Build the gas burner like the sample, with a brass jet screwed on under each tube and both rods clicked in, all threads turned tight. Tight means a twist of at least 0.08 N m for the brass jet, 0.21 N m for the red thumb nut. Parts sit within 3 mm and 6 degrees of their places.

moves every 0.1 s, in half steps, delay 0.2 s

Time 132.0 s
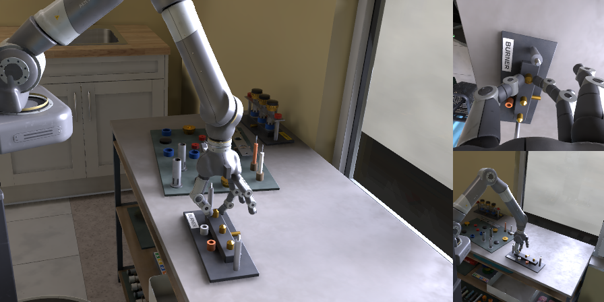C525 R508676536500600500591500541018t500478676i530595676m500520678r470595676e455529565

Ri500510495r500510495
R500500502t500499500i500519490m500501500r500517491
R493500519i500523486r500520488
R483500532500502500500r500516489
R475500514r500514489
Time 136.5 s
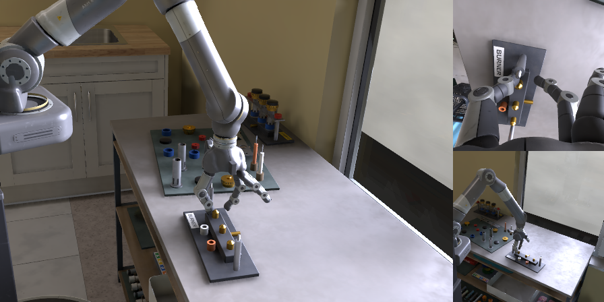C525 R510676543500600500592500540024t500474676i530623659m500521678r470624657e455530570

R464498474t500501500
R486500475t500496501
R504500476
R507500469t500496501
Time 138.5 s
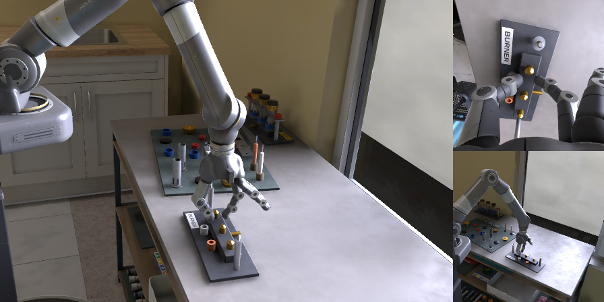C525 R510676532500600500592500540021t500477676i530623659m500521678r470624657e456530563

R528504517
R516504523
R498500526
R492500537
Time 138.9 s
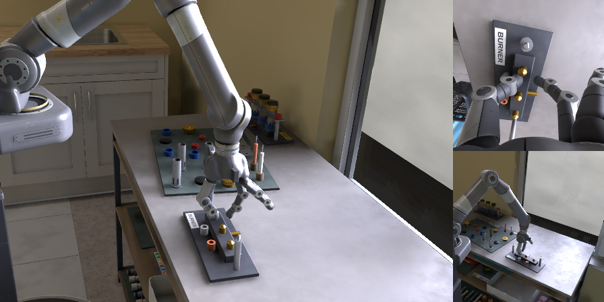C525 R514676534500600500592500540023t500475676i530623659m500521678r470624657e457532565

R497502546t500504499e495498530
R503502545t500508498
R504502535t500513497
R488500512t500516496
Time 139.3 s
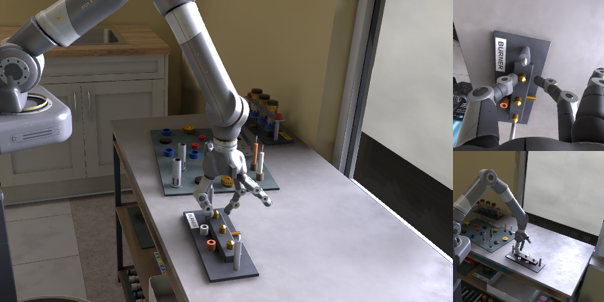C525 R511676541500600500592500540032t500466678i530623659m500521678r470624657e456531569

R469498491t500514496
R476498472t500510497
R498500463500494500500t500501500
R507500473500464500500t500496501
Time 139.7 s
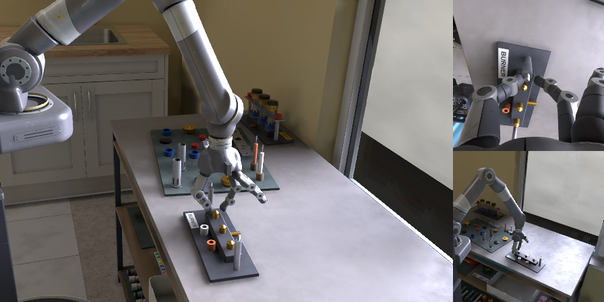C525 R508676540500600500592500540017t500481674i530623659m500521678r470624657e454529568

R506500489500434500500t500495502
R502498498500420500500t500496501
R502500500500418500500
R500500500500418500500t500499500
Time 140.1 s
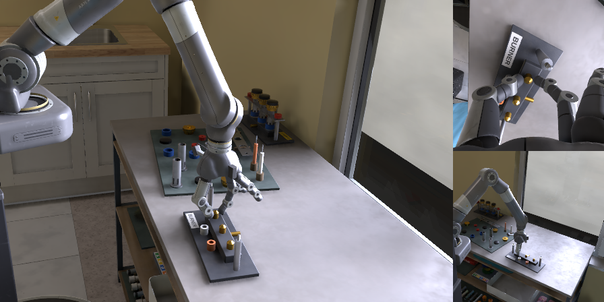C525 R508676536500600500567500574021t500477676i530623659m500521678r470624657e455528560

R500500500500424500500
R500500500500454500500
R500500500500484500500
hold
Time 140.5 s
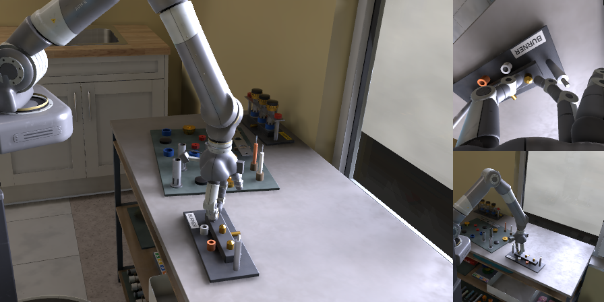C525 R508676536500600500522500598022t500476676i530623659m500521678r470624657e454527553

hold
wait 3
R498500500
hold
hold
